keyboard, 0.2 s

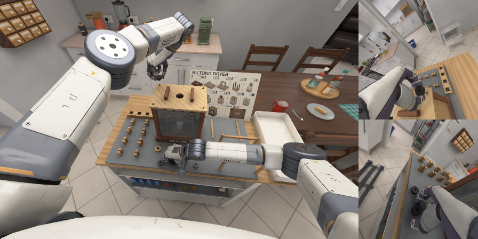R -31 663 277, 0 100 0, -90 0 44, 39, tips 15 19 124, 24 74 125, 7 74 125, -10 40 66, -21 39 59. L -96 349 562, 0 100 0, 97 0 23, 20, tips 15 -29 124, 23 -64 125, 6 -64 125, -10 -43 56, -22 -42 51. Base. Head 6 50. Camera 693, 0 76 65, 100 0 0

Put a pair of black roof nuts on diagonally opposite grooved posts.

R> x8 thumb 0 6 0 index 0 -6 0 middle 0 -6 0 L> x15 thumb 0 -2 0 index 1 2 0 middle 0 1 -1
